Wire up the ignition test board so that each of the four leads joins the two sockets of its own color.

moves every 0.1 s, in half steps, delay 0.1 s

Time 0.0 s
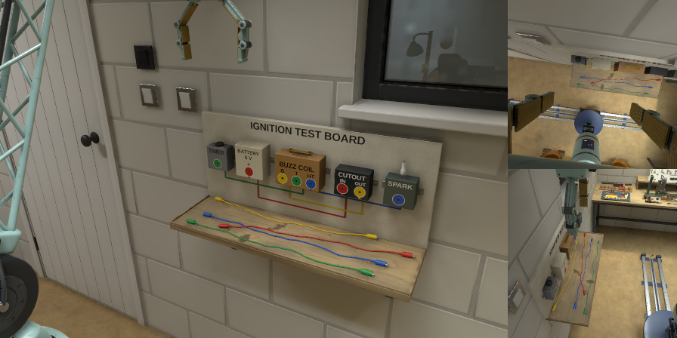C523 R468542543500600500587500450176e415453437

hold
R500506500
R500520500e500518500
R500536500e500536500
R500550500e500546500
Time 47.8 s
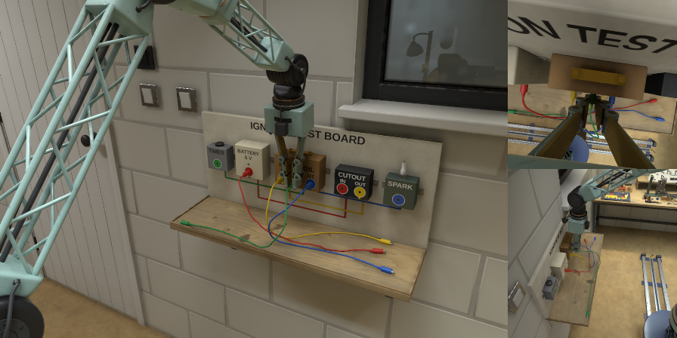C523 R521630534505600508587500450013e450488451

R508498516
R511498517
R511498517
hold
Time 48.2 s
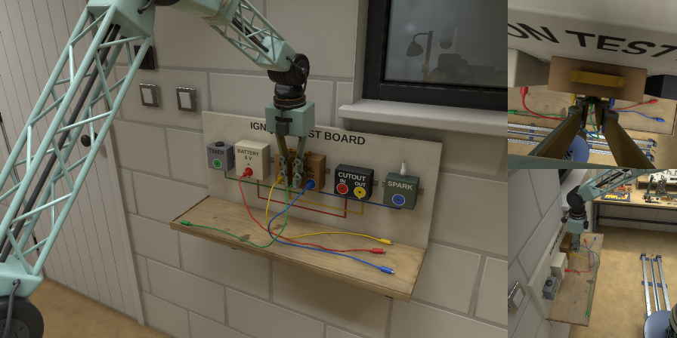C523 R522630536504600508587500450013e451489452

hold
R501500504504500499500
R499500498500500500500
R499500496
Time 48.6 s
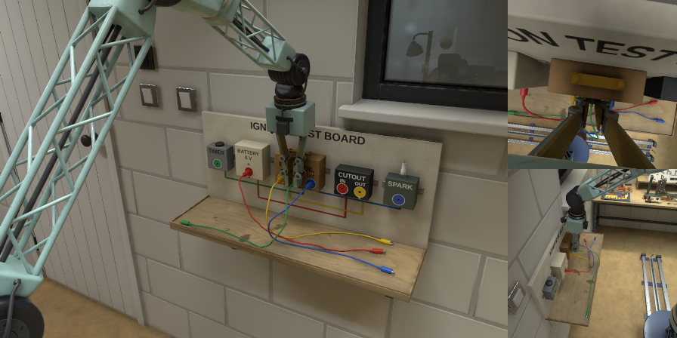C523 R522630536504600508587500450013e451489452

hold
hold
R500498500
hold
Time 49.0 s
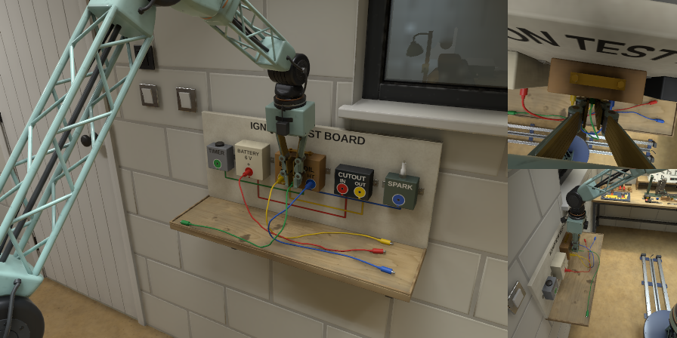C523 R522630536504600508587500450013e451489452

hold
hold
hold
hold
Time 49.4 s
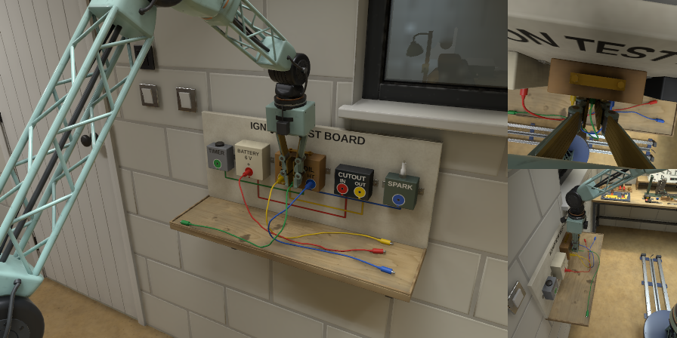C523 R522630536504600507587500450013e451489452

hold
hold
R500500500500500500510
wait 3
R497494497
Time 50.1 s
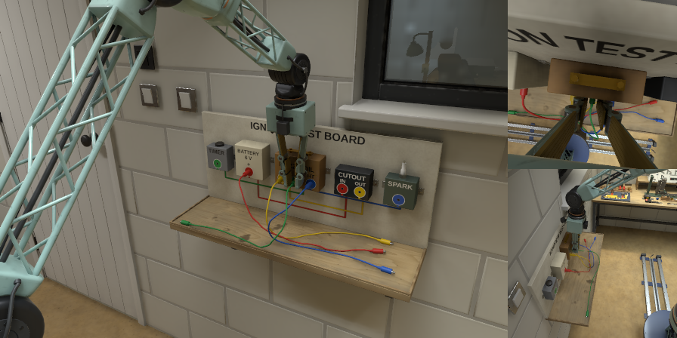C523 R522630536504600507587500450023e451489452

R489476489500498500500
R475458486500492500500
R440464495501474504500
R406482511502456506500
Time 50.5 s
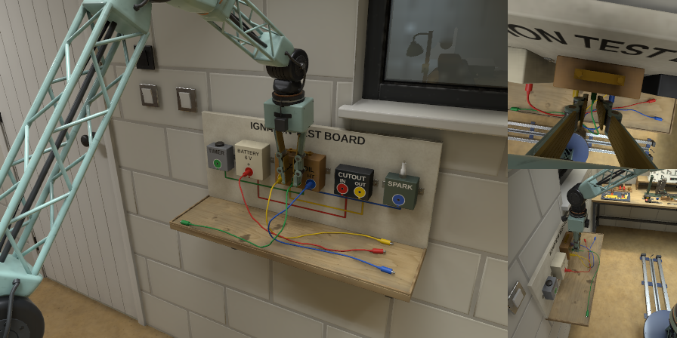C523 R519624534504600508589500454023e446484448

R386498520501444508500
R383498524502442510500
R383502525500440511500
R381504524498440511500
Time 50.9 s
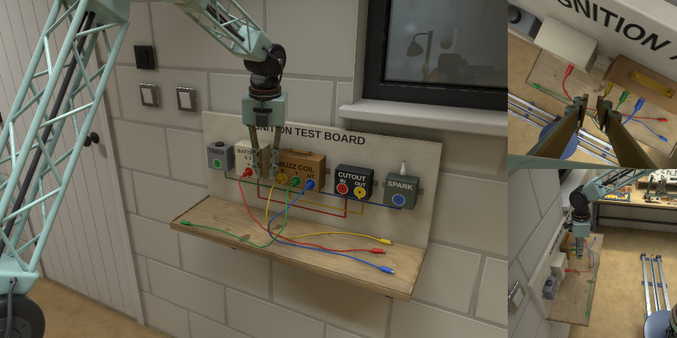C523 R496624538496599509600505491023e437481449

R383508525498440511500
R389518523499442513500
R395534521497442514500
R401548521496440512500
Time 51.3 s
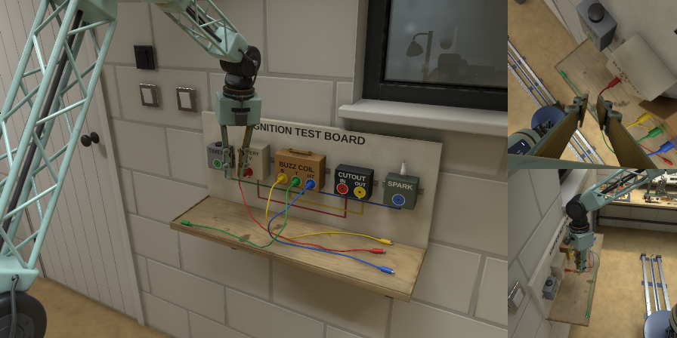C523 R473626543488599504594510533023e430482454

R407564521494440511500
R413574518494440511500
R417584519494442511500
R420586514495444508500
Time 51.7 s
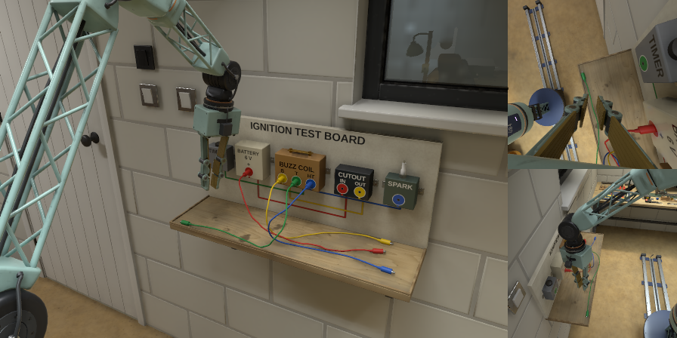C523 R454639548482598493570518569023e427490469

R427588511496450506500
R440586506495460504500
R463572499497478503500
R483552494
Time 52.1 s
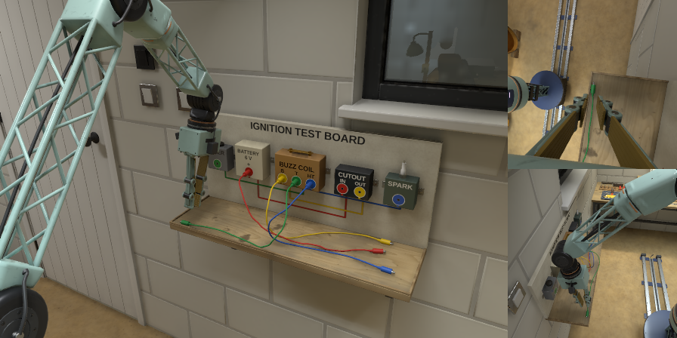C523 R440657550483597482543524587023e423499482

R497524493
hold
hold
hold
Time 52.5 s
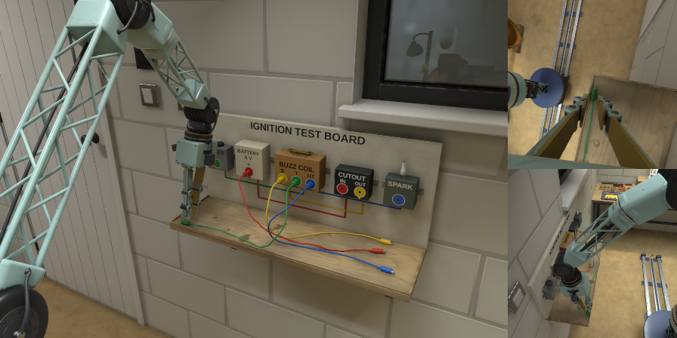C523 R439662549482597482543524587023e424500483

R496512501503502501500
R492524501
R493530498
R495524498
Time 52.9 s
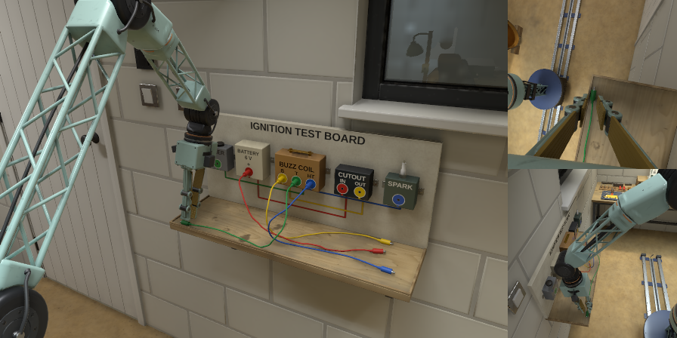C523 R438665549481597484543523587023e424501484

R497516499
R498510501
hold
R499502498500500500477
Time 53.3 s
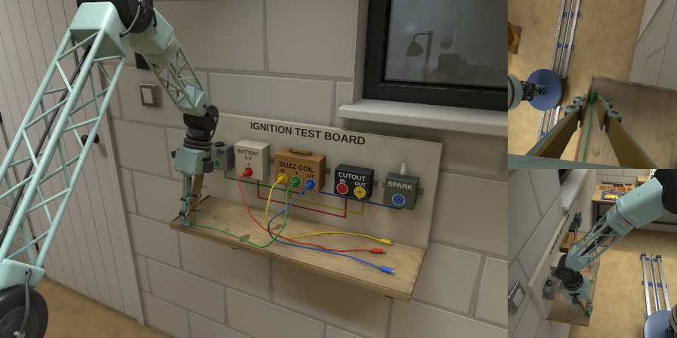C523 R437668549482597484543523587023e424502485

hold
hold
R500502500
hold
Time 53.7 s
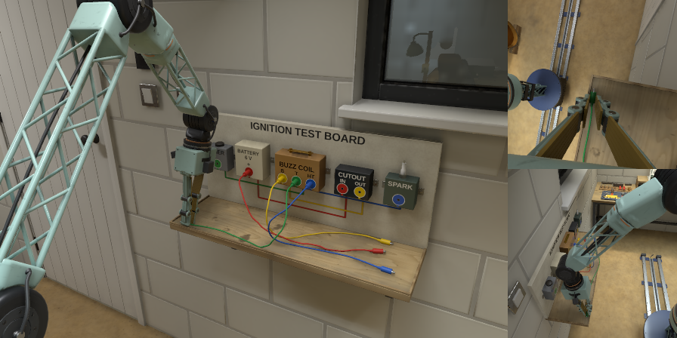C523 R437668549482597484543523587014e424502485

hold
hold
hold
R504478505
R510454509500504500500
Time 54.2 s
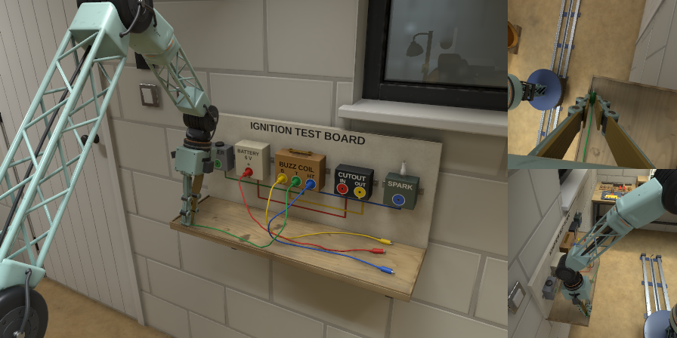C523 R437667549482597484543523587013e424502485

R514438514502522499500
R518442519506540498500
R519450521507552495500
R516458520507556495500
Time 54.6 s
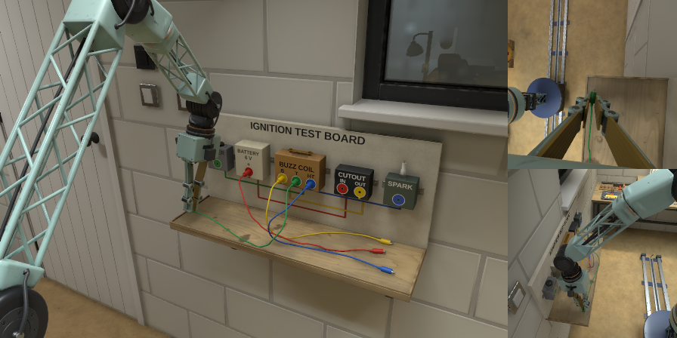C523 R441655553481598491564519575013e425495477

R514464520507558495500
R516462520506556493500
R517460521505556492500
R516462520503556492500
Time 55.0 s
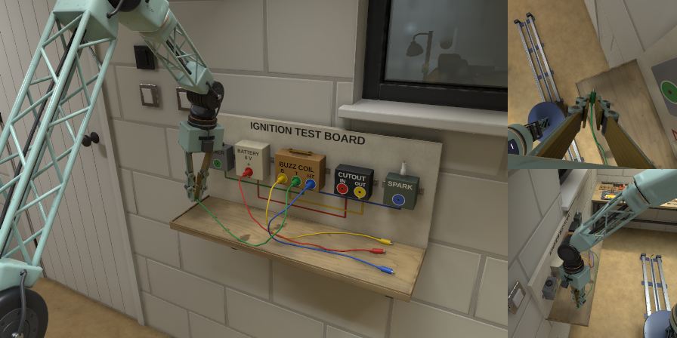C523 R444647557484599503589514543013e423489470

R516462520503556492500
R516462520503556492500
R516462520501556491500
R516462520501558491500
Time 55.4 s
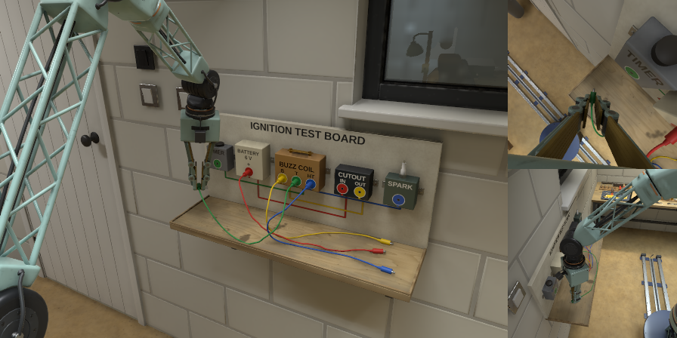C523 R448639561491599509600509504013e420485465

R516462520498558490500
R516462520498556490500
R517464521496554491500
R518468525497548493500
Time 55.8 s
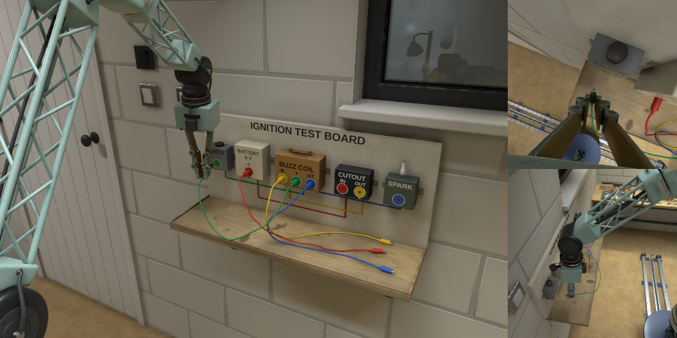C523 R451632565501600509593502464013e416483464

R518480531499532496500
R519492533499514498500
R513500523
R506502510
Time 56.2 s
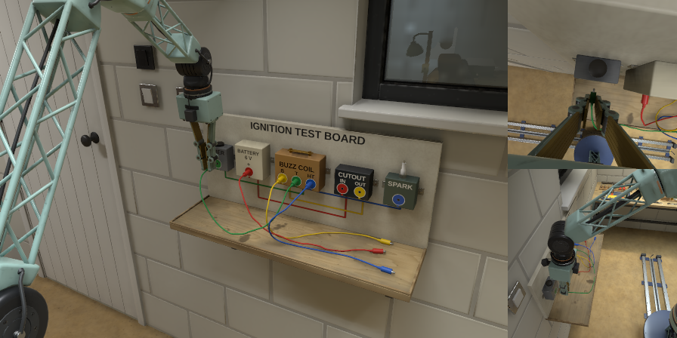C523 R455629571504600507587500450013e417486468

hold
hold
hold
hold
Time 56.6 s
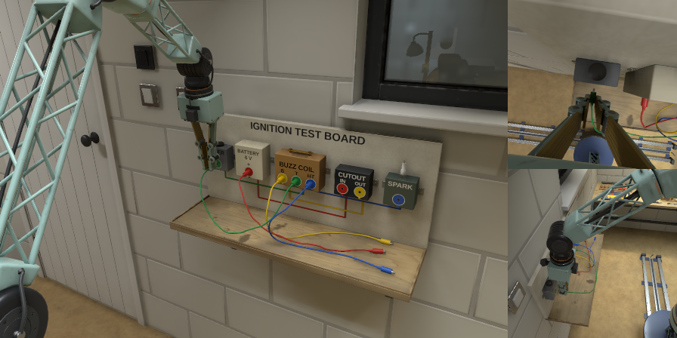C523 R455629571504600508587500450013e417486468

hold
hold
hold
hold
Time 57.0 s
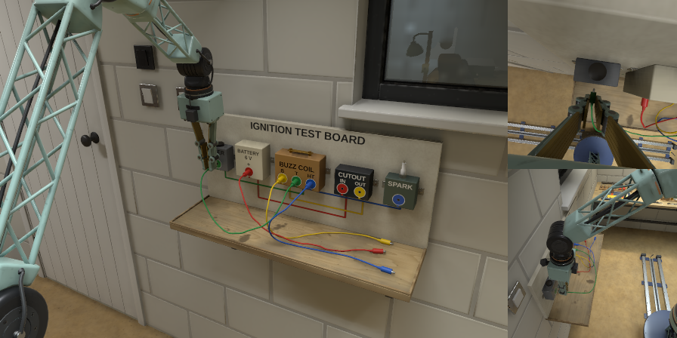C523 R455629571504600508587500450013e417486468

hold
hold
hold
hold
R503498507
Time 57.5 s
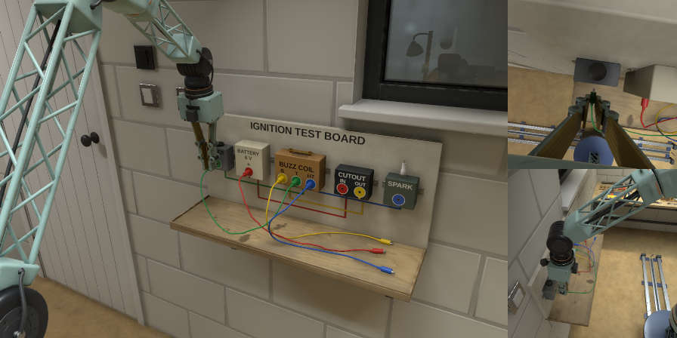C523 R455629571504600508587500450013e417486468

R506498515
R506500517500502500500
R505502513
R505500509
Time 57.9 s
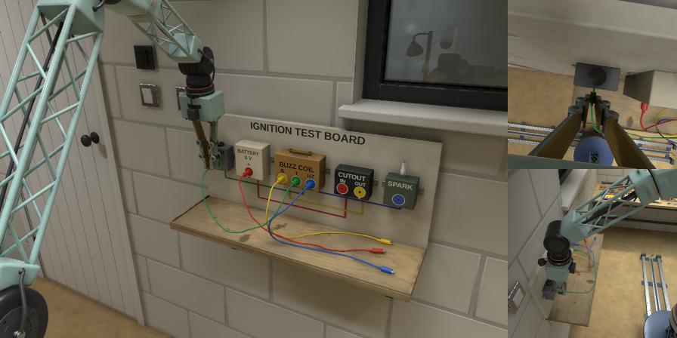C523 R456629573504600508586500450013e418488470

R506500510503500497500
R507500512
R508500514
R508500516504500499500
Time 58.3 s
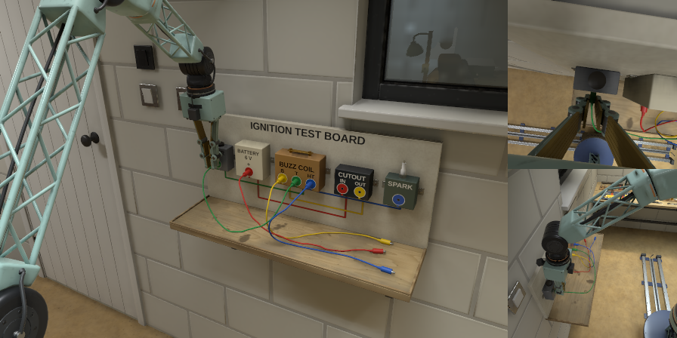C523 R457629575505600508586499450013e418488471

R509500518
R509500518
hold
R506500510
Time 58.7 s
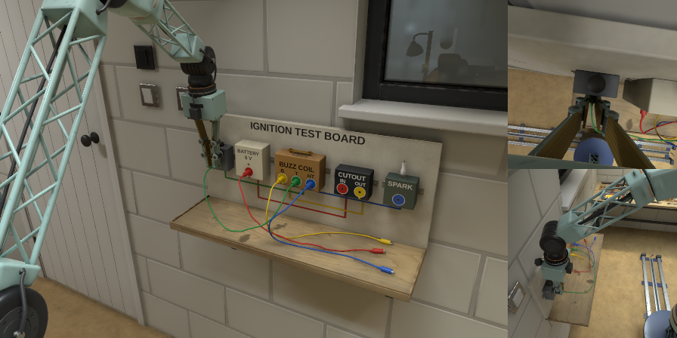C523 R457629576505600508586500450013e419489472

hold
hold
R501500504502500499500
R499500498
R499500496500500500500
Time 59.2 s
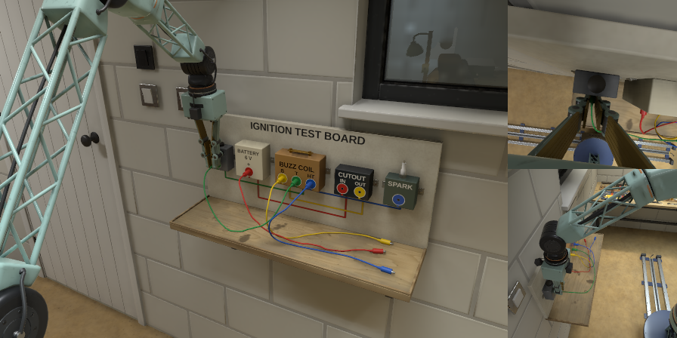C523 R457629576505600508587500450013e418489471

hold
hold
R499500496500500500510
hold
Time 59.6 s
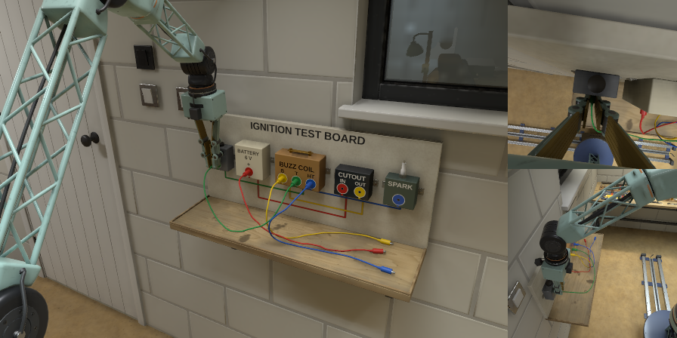C523 R457629576505600508587500450013e418489471

hold
hold
R499496498
R498478490
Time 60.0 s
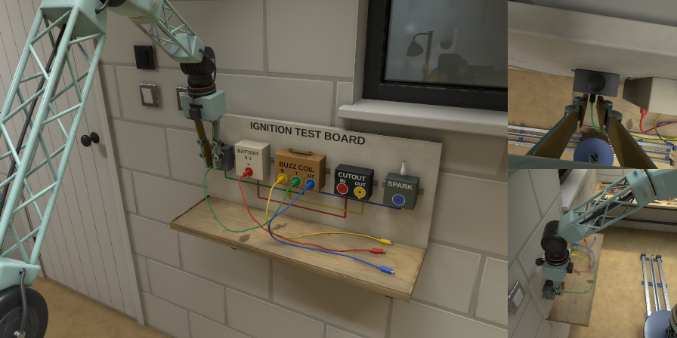C523 R457629575505600508587500450023e418488470

R502460478500504500500
R534462455501512502500
R571480439501520504500
R599496430502526506500
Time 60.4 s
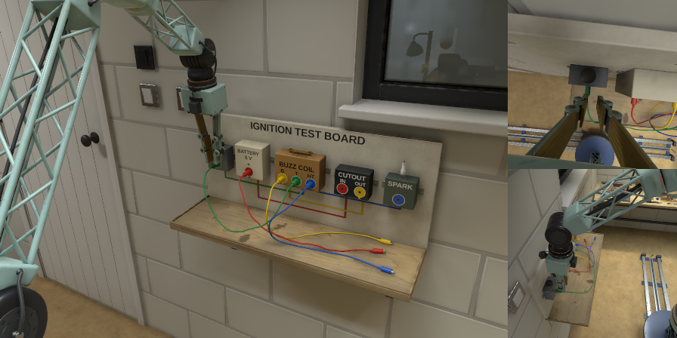C523 R464622567505599509583501444024e420483463

R605500428502528506500
R605500428501528504500
R607504427501526502500
R605502428501526502500
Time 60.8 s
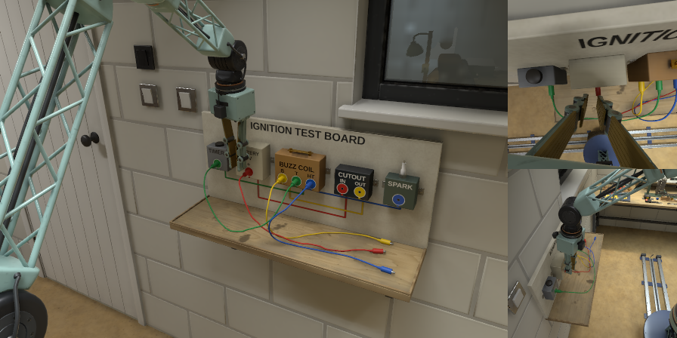C523 R485623552503599511570506429024e430481454

R605502428501528502500
R605502428500528500500
R605502428500528500500
R606502429502528499500
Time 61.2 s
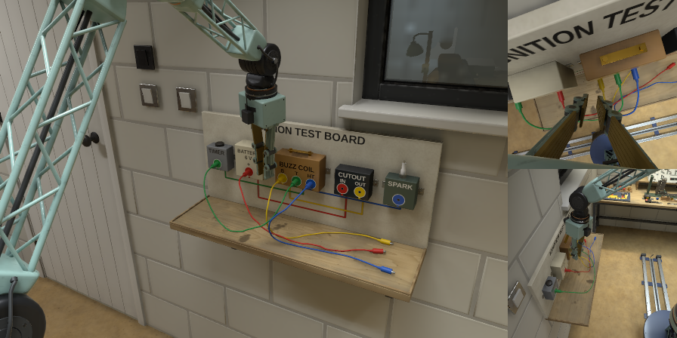C523 R507623536502599512554509416024e440481446

R606502429502528499500
R605502428502528499500
R605502428502528499500
R605504428502528499500
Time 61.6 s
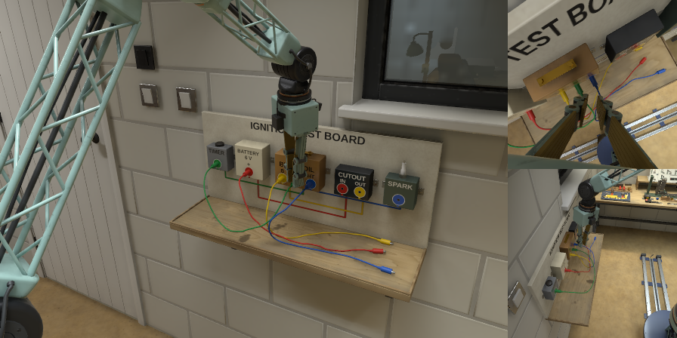C523 R528623521503599514536512408024e451482439

R604510430501528497500
R604524436501528497500
R603540445503528497500
R601560455504530499500
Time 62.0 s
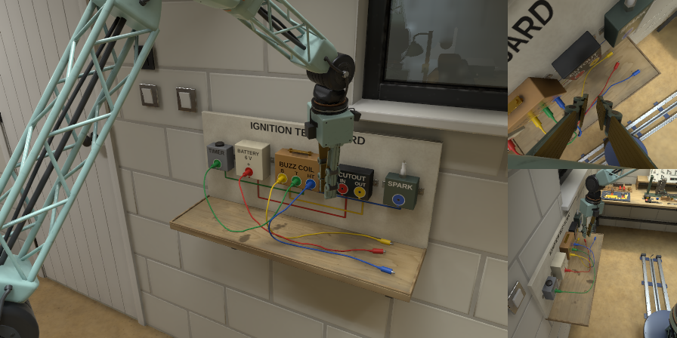C523 R547626508505599516519514403024e459484434

R593576464503530497500
R589588475503528497500
R582594479503528497500
R572598487503524497500
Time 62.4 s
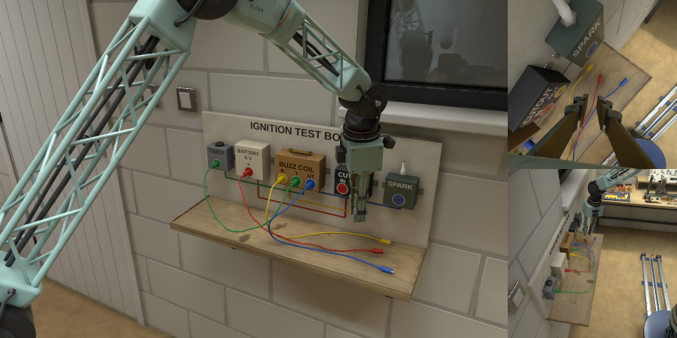C523 R568645500507598517496517402024e478497434

R558594495502518495500
R535578502502510493500
R516556507
R503528507500502496500
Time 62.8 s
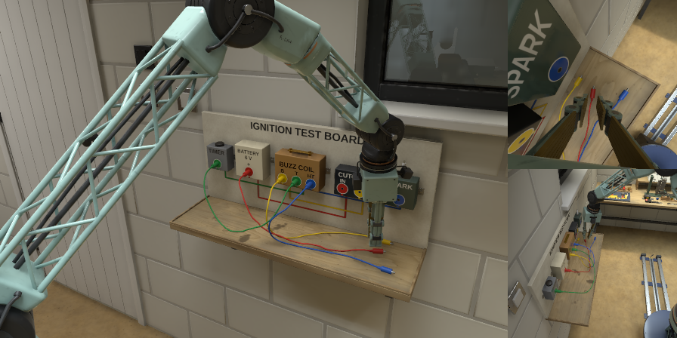C523 R577661499510598517488519402024e488506437

hold
R498500501
hold
R499504503
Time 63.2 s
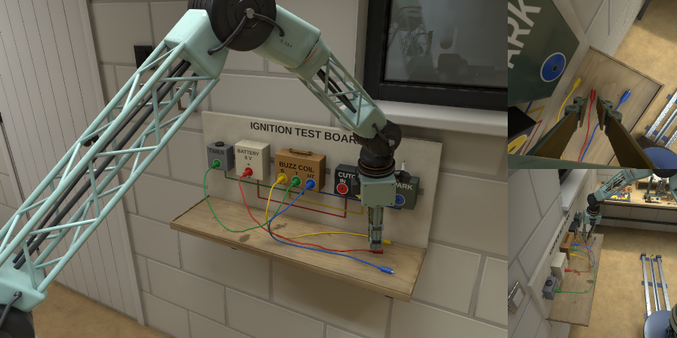C523 R577662500511598517488519403024e488506438

R500514504497500499500
R503526507494498500500
R503532507
R504528505
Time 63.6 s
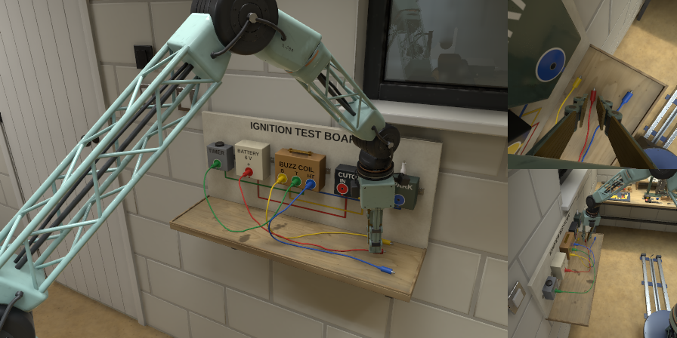C523 R577666501510598515488516402024e489510441

R501518504
R501510502
R500504500
R500504500500500500477
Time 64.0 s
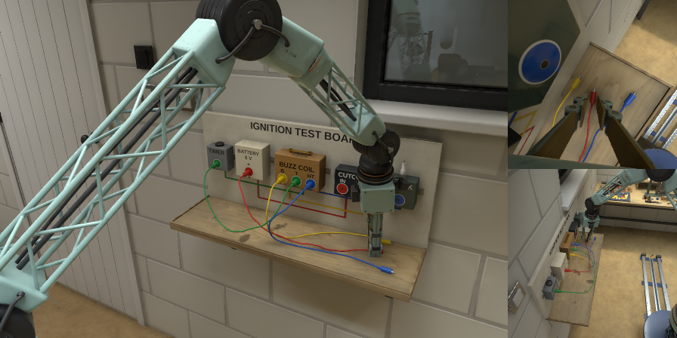C523 R578669501511598515489516402023e490511441

hold
hold
hold
hold
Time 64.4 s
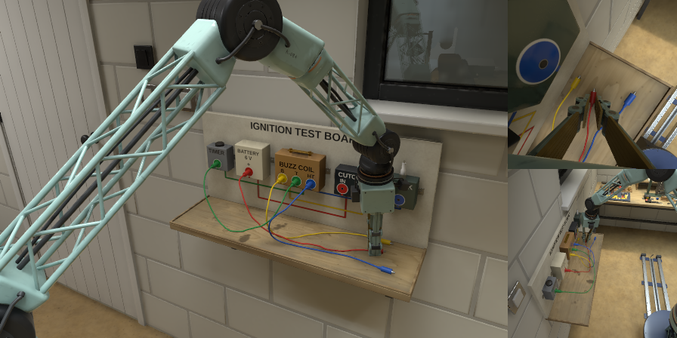C523 R578669501511598514489516402014e490511441

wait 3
R497480497
R492456495500496500500
R477434496497482499500
R463432499494464500500
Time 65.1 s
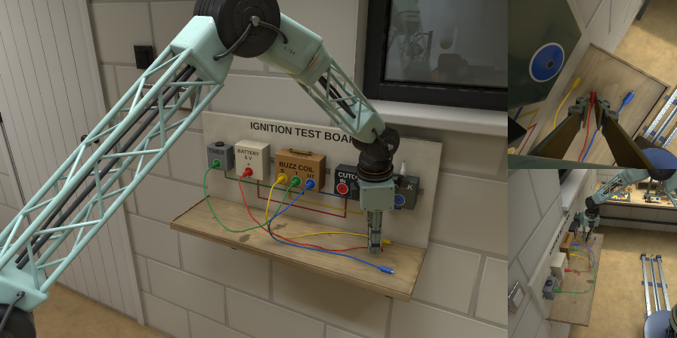C523 R576663500511598515491516402013e486506439

R451438502492450501500
R450444504492446501500
R450450509492444501500
R451450512491444499500
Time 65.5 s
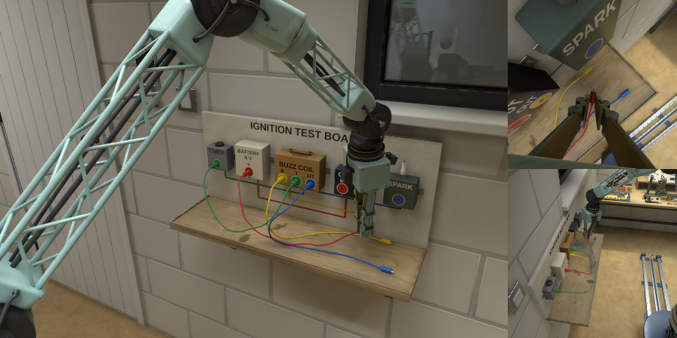C523 R567650501507599513525511404013e478498438

R453450516491444499500
R456450519491444499500
R457448521493444498500
R458448525494444496500
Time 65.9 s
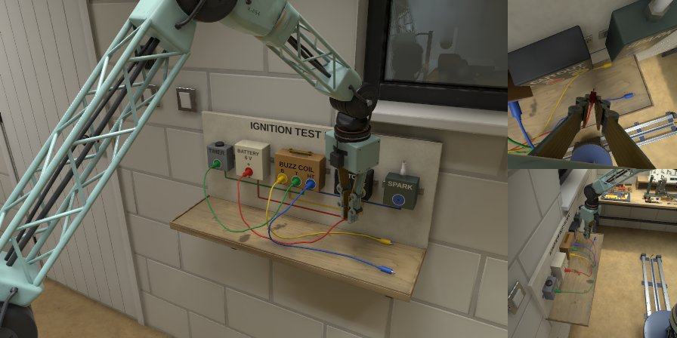C523 R557640505505599510562505421013e470493438

R464452529494448496500
R472458532495454498500
R490474536497470499500
R507488534500486500500
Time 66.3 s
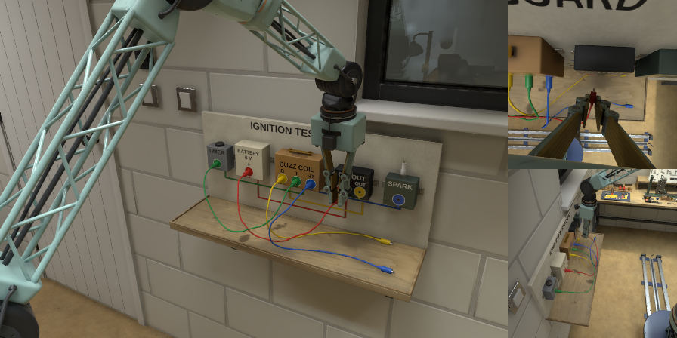C523 R550630511505600508585500448013e465490441

R512498525
hold
R500500500
hold
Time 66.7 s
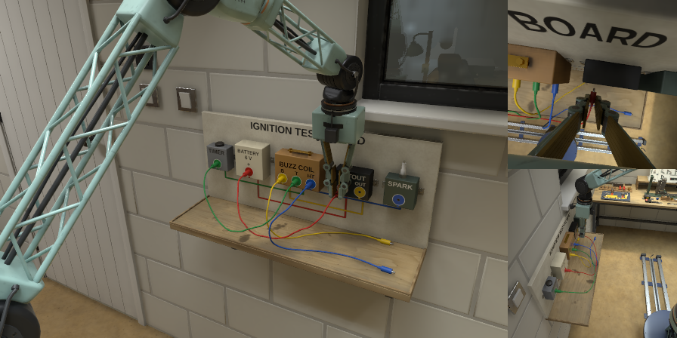C523 R552629515504600508587500451013e466492442

hold
hold
R505500507498500501500
R508500514
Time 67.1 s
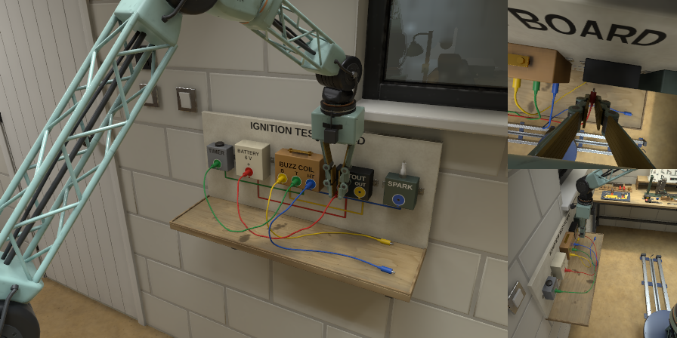C523 R552629515505600508587500450013e466492442

R508500516
R507500512
R506498510
R506500510
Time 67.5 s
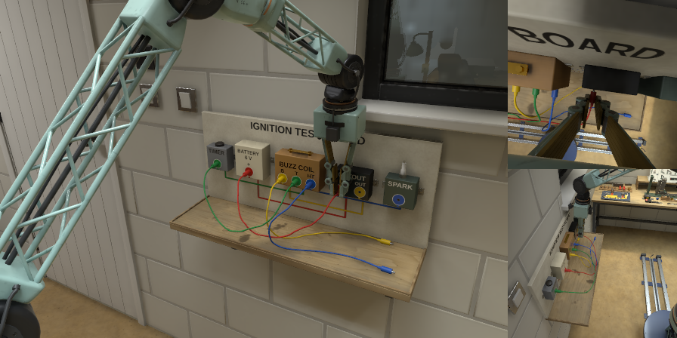C523 R553629518504600507587500451013e467494445

R506500510502500499500
R508500514504500499500
R508500516
R511500517
